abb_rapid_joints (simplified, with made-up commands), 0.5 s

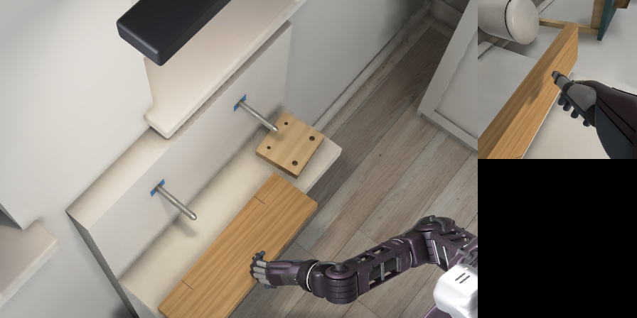R joints 19 26 -59 129 -15 -81 -23, 423 -39 97, 69 -46 -56, 43 88 -19, 0, tips 54 81 67, 20 67 88, 4 70 93, -11 66 89, -27 57 76. Torso joints 626. Base. Camera 189 351 1569, 27 -32 -91, -76 -65 0
MoveAbsJ [18.5,26.5,-59.3,129.5,-14.7,-80.8,-22.7], v10, fine, tool0;
g_MoveTo 0.0;
Set_thumb [54.3,80.8,66.7];
Set_index [19.7,67.0,88.0];
Set_middle [4.3,70.3,93.4];
Set_ring [-11.2,65.6,88.9];
Set_little [-27.0,57.4,76.3];
Set_torso [625.6];
Set_base [0.0,0.0,0.0];

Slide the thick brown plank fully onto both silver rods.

MoveAbsJ [3.7,21.9,-56.6,127.6,-30.9,-77.1,-63.9], v150, fine, tool0;
Set_thumb [54.4,80.7,66.7];
Set_index [19.7,67.1,88.0];
Set_middle [4.3,70.2,93.3];
Set_ring [-11.0,65.8,89.3];
Set_base [0.0,0.1,0.0];
